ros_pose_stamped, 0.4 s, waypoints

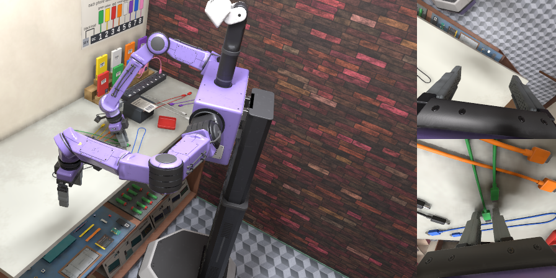R 433 -112 21, -37 -4 -93, 11 -99 0, 25. L 450 420 199, 0 0 -100, 0 100 0, 94. Base. Camera 32 1331 1215, 2 -80 -59, -97 -15 18
right_pose: {position: {x: 0.4327, y: -0.1116, z: 0.0208}, orientation: {x: 0.980, y: 0.054, z: -0.191, w: 0.008}}
right_gripper: {position: 0.0250}
left_pose: {position: {x: 0.4501, y: 0.4205, z: 0.1991}, orientation: {x: 0.000, y: -1.000, z: 0.000, w: 0.000}}
left_gripper: {position: 0.0940}
base: {forward: 0.0000, left: 0.0000, turn_left: 0.000}

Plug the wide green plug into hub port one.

right_pose: {position: {x: 0.4327, y: -0.1117, z: 0.0172}, orientation: {x: 0.981, y: 0.050, z: -0.189, w: 0.007}}
right_gripper: {position: 0.0000}
left_pose: {position: {x: 0.4501, y: 0.4201, z: 0.1994}, orientation: {x: 0.000, y: -1.000, z: 0.000, w: 0.000}}
base: {forward: 0.0002, left: 0.0000, turn_left: 0.000}
